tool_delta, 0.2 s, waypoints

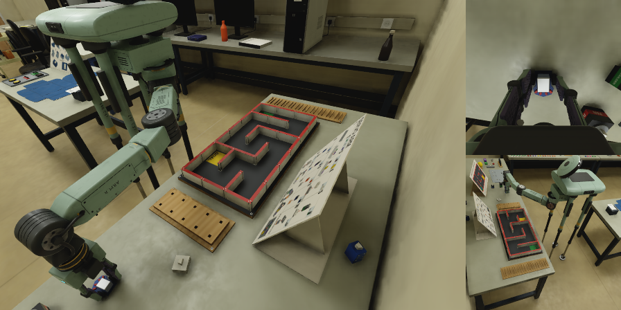R -377 596 230, 0 100 0, -35 0 -94, 44. Base. Camera 1382, -5 64 77, 100 7 0

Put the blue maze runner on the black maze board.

R500500492500500500491 B500500500
